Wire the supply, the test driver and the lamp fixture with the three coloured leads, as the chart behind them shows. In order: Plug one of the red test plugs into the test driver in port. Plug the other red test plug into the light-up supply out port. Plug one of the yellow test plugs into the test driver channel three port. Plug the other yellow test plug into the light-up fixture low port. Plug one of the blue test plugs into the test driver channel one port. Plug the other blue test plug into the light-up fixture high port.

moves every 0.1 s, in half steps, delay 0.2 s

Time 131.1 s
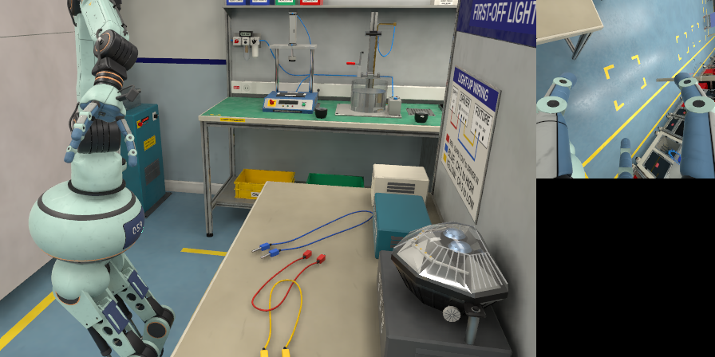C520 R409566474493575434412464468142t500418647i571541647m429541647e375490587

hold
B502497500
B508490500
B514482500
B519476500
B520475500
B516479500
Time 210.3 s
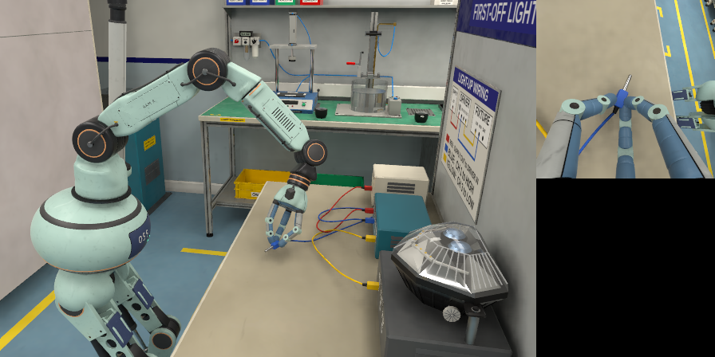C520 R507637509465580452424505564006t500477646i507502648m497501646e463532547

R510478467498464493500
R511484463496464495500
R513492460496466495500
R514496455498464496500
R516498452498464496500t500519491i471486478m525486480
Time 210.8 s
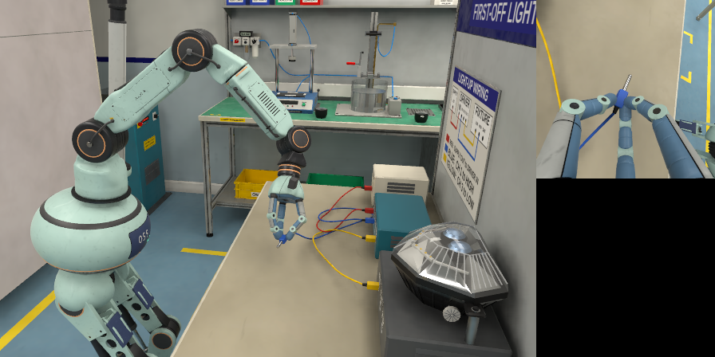C520 R510630502486580442408512538006t500477646i507502648m497501646e454521546

R516502449498464496500t500522489i469484474m527485476
R516502449500464497500t500524488i466483471m530483473
R516502449498464499500t500525486i465482468m531483471
R517502448498464499500t500525487i465482469
R516502449500464497500
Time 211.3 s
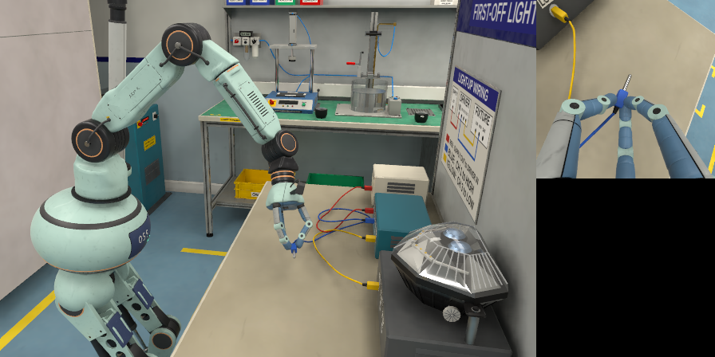C520 R515629487511579440401515502006t500477646i507501648m497501646e450518540

R515502446500464497500
R517502445500464500500
R518502446500464500500
R519502444498464499500
R518502446498464499500
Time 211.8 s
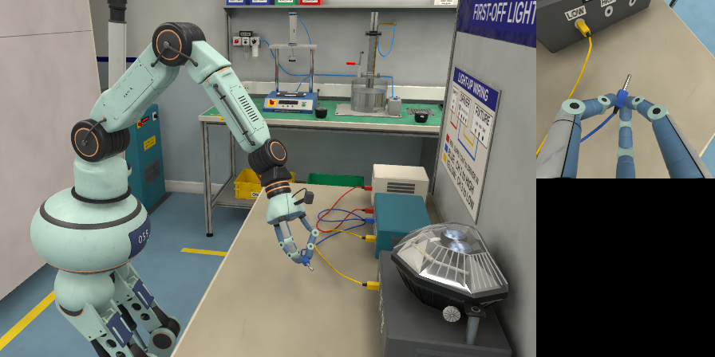C520 R520630473531578446406515469006t500478646i507501648m497502646e447517531

R518502446498464499500
R518502446497464500500
R519500444496464499500
R521498446496464499500t500519491i470485476m525486479
R520498447496464502500
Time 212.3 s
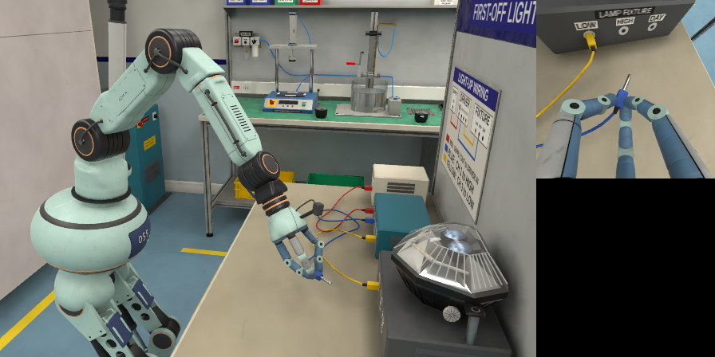C520 R525631458547578458422514439006t500478646i507501648m497502646e446521520

R519502452495466504500t500522489i467484472m528484475
R523504457493466502500t500525487i465482468m530482471
R525506464493464502500t500519491i470485477m525486479
R526510472493464502500i471486477m524486480
R528514479493466502500t500517492i473487479m523487482
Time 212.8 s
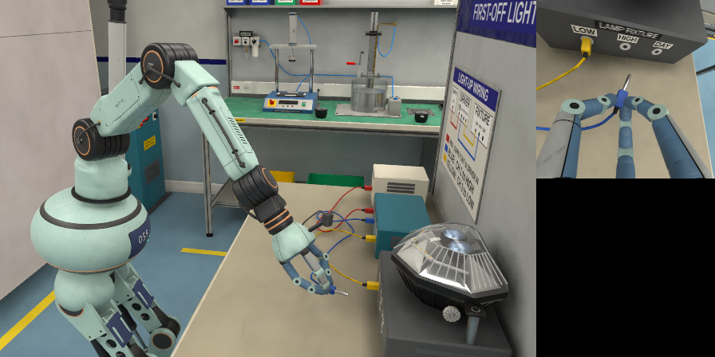C520 R531632445557577472447508416006t500478646i507501648m497502646e446529509

R526516485493472502500
R524516491496476502500
R522512494496482502500
R516508495497490500500
R508504499498496499500
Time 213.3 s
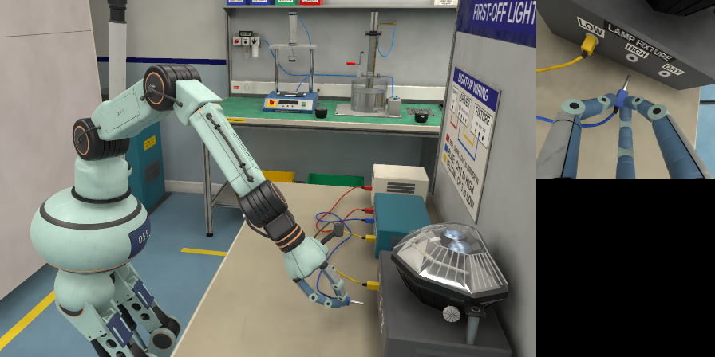C520 R538635440561578484473502404006t500477646i507502648m497502646e448539501

R503502500
hold
hold
hold
R508498499
R517498498
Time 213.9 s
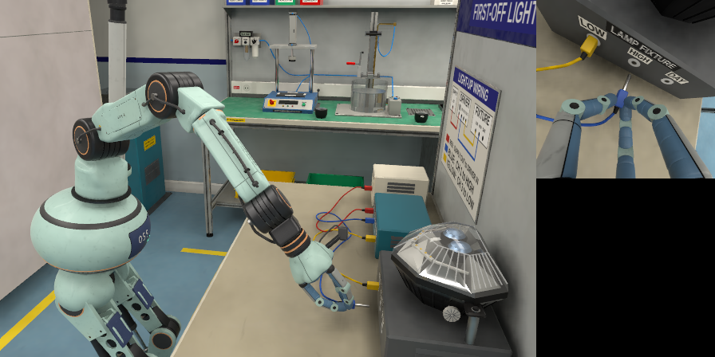C520 R540637440561578486478500403006t500477646i507502648m497502646e449542500

R518498499500498500500
R518498499
R517498498
R515500496498500499500
R512500497
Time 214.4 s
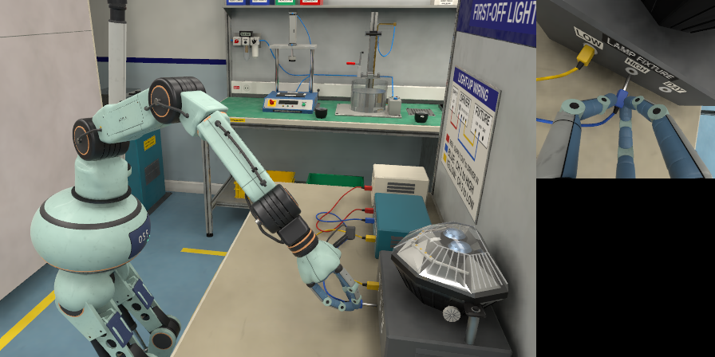C520 R544636439561578487478500402006t500477646i507502648m497502646e451545500

R510500497
hold
hold
hold
R508500499
R514500498
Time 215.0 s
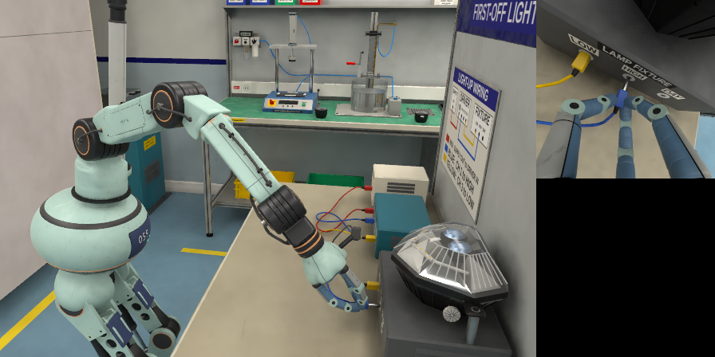C520 R547636439562577486478500402006t500477646i507502648m497502646e452548500

R516500499
R518498499t500519492i471486478m525486480
R521500496t500521490i469484474m527485476
R521502496t500524488i466483470m530483473
R522502497t500525487i466482469m531483471
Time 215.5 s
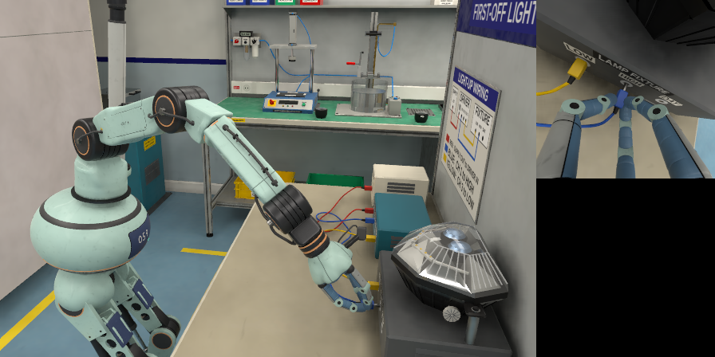C520 R550636438562578486478500402006t500477646i506502648m497502646e453550500

R525502496
R525504496
R520504497
R514502498
hold
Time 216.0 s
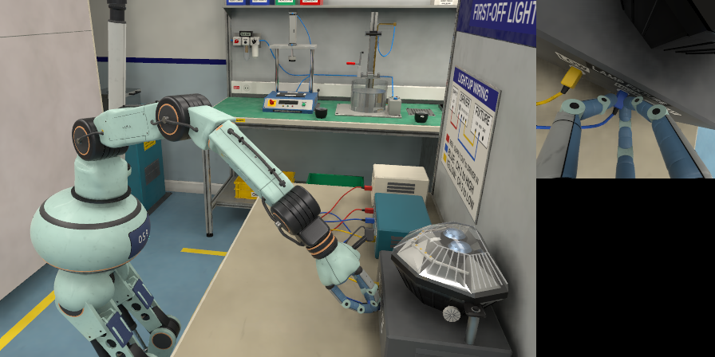C520 R553636438562578487479500402006t500478646i506501647m496501646e454555499

R508502499
R502502501
R500502500
R497502500i466482469
hold
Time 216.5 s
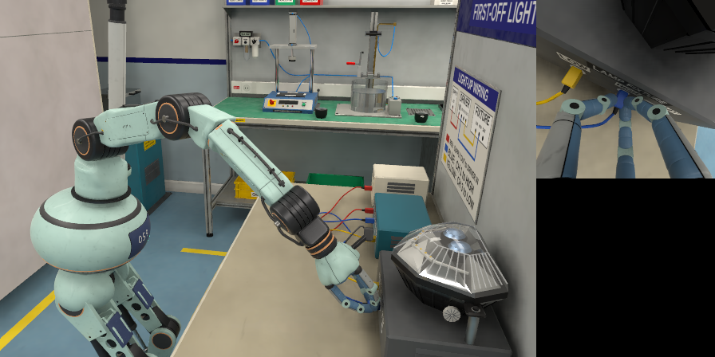C520 R553636438562577486479500402006t500478646i506501648m497501646e454554499

Rt500522489i468484473m528484475
Rt500523488i467483471m530483473
Rt500525487i465482469m531483471
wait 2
Rt500488500i499502498m497502500
Rt500487499i501503499m496502501
Rt500488498
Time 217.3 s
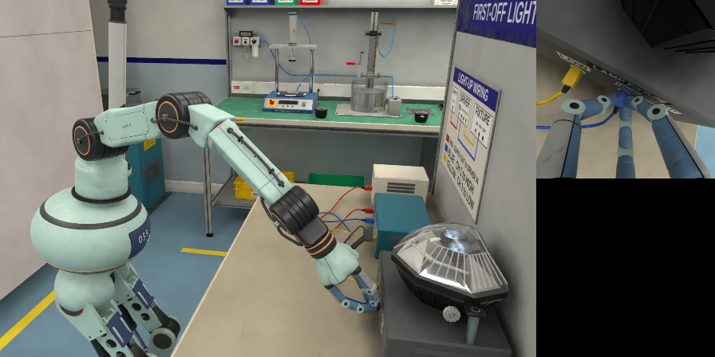C520 R553636438562577486478500402006t500478646i506501648m497502646e454554499

Rt500491500
Rt500498501
Rt500501502
Rt500503502
Rt500502501
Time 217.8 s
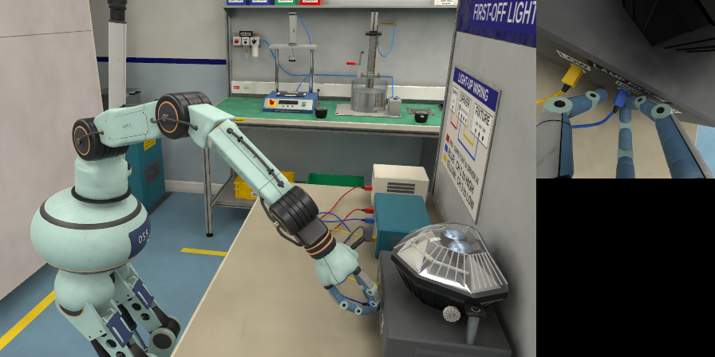C520 R552636438562577486478500402020t500463645i508504647m493503647e454554499

hold
hold
R483480502t500508500i511507500m488508500
R464458505t500496500i526515499m478514499
R445438506t500487500i530517500m471517500
R433430509m476514500
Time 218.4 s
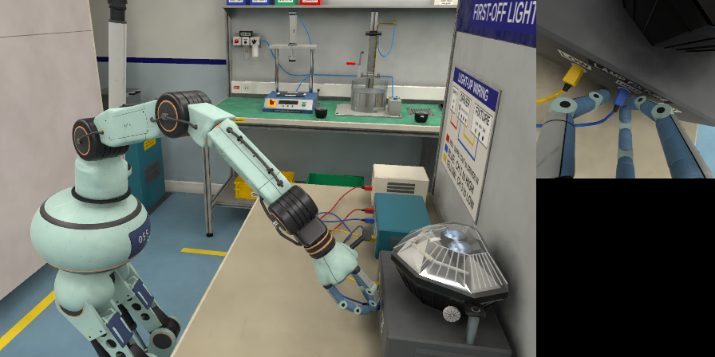C520 R551635438562577486478500402020t500467647i509505647m491505647e453551500

R427426510
R429430511
R437442510
R451452508
R466466505
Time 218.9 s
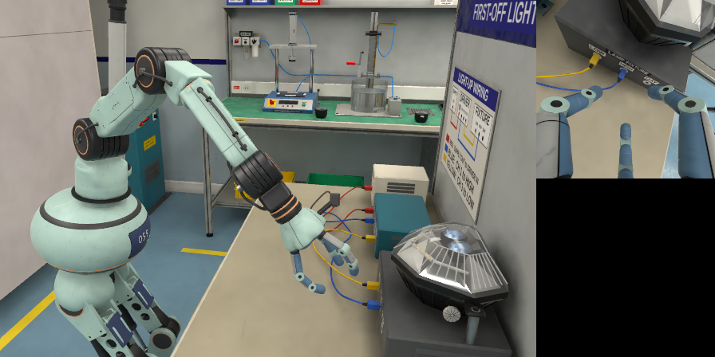C520 R533617441562577486478499402074t500455647i538522647m461523647e442528505

R479480504
R489490502
hold
hold
hold
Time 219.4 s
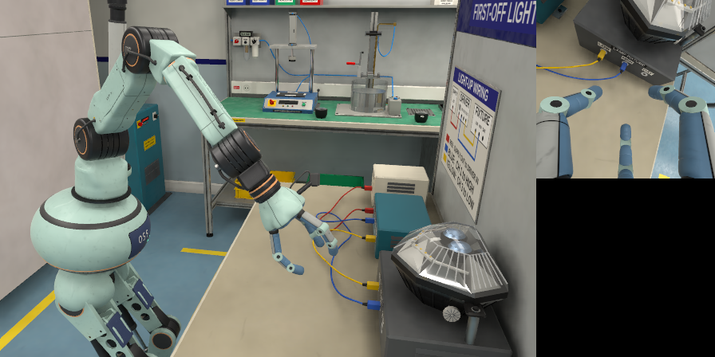C520 R525608442562577486478500402075t500455647i539522647m460523647e436519508

hold
hold
hold
hold
hold
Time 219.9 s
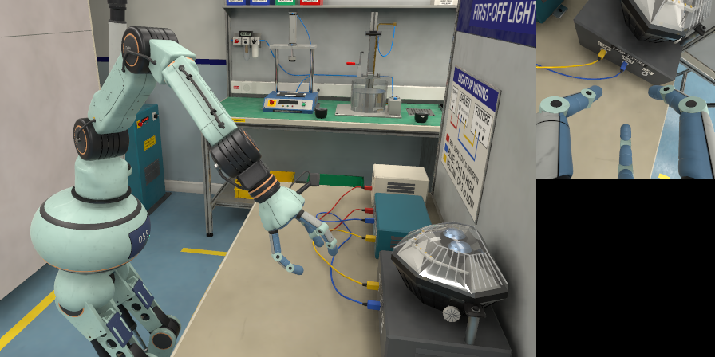C520 R525608442562577486478500402075t500455647i539522647m460523647e436519508

hold
hold
hold
hold
hold
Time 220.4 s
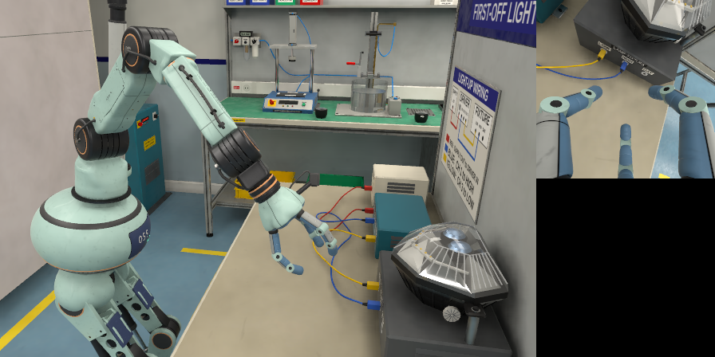C520 R525608442562577486478500402075t500455647i539522647m460523647e436519508

done
